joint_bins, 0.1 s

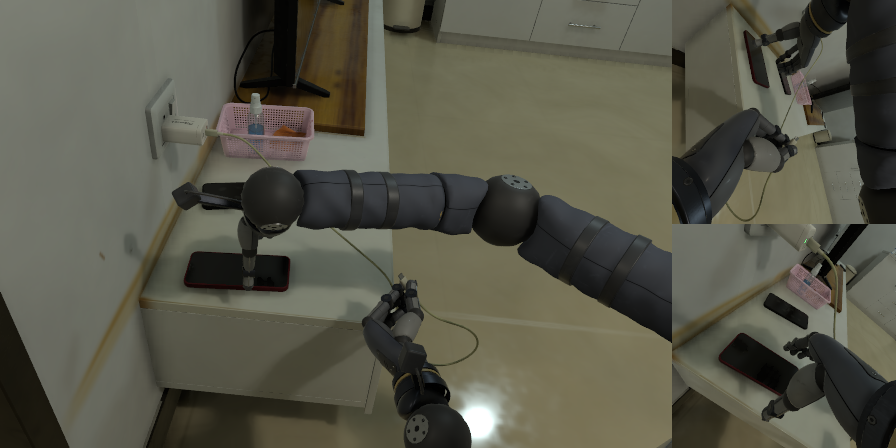R joints 89 0 -81 64 46 -98 98, 663 22 430, 8 7 -99, 78 -62 2, 96, tips 15 -9 124, 21 102 125, 4 103 125, -12 103 121, -28 102 104. L joints 20 14 -57 130 -20 -56 149, 449 -101 452, 38 -92 12, -88 -32 34, 0, tips 25 -43 123, 21 -56 127, 4 -46 124, -11 -42 118, -27 -49 109. Torso joints 86. Camera 156 360 983, 55 -56 -62, -66 -74 9

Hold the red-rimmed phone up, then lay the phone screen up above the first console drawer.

131 123 117 112 137 136 124 252 128 130 128 128 128 128 128 128 128 128 127 128 128 127 129 128 128 128 128 128 127 128 0 128 128 128 128 128 128 128 128 128 128 128 128 128 128 128 127
